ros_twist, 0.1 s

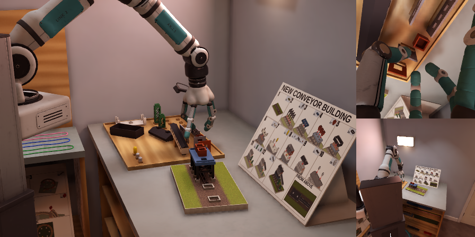R 600 -291 86, 11 -1 -99, 42 -90 5, 34, tips 0 -25 147, 110 -35 132, 14 20 146, -15 20 147, -113 -37 129. Base. Camera -912 -1141 661, 81 50 -30, 52 -85 -2

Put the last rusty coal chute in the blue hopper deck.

twist: {linear: {x: 0.036, y: 0.022, z: -0.074}, angular: {x: -0.06, y: -0.04, z: 0.41}}
gripper: {position: 0.034}
thumb: {thumb_x: 0.000, thumb_y: 0.000, thumb_z: 0.000}
index: {index_x: 0.000, index_y: 0.000, index_z: 0.000}
middle: {middle_x: 0.000, middle_y: 0.000, middle_z: 0.000}
ring: {ring_x: 0.000, ring_y: 0.000, ring_z: 0.000}
little: {little_x: 0.000, little_y: 0.000, little_z: 0.000}
cmd_vel: {linear: {x: 0.000, y: 0.000}, angular: {z: 0.00}}
